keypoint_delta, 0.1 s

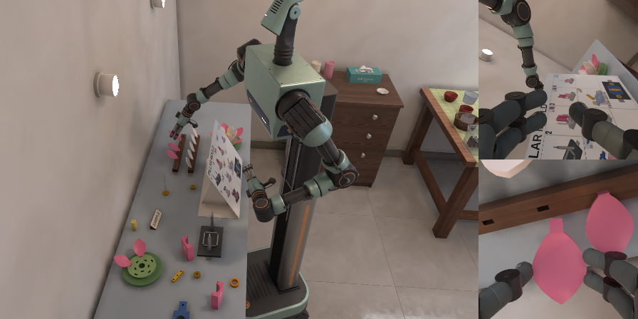R -284 1302 1775, -44 90 3, -21 -7 -98, 45, tips 0 -32 145, 12 31 146, -12 31 147. L 101 1095 1247, -18 8 98, 48 88 2, 20, tips 0 19 145, 12 -18 147, -12 -18 146. Base. Camera 2192, 3 64 77, 100 -5 0

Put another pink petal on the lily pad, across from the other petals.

R490479483521509486505504524t500505499i500497500m500496499 L500500500502504500497496500t500499500i500500500m500500500 B500500500
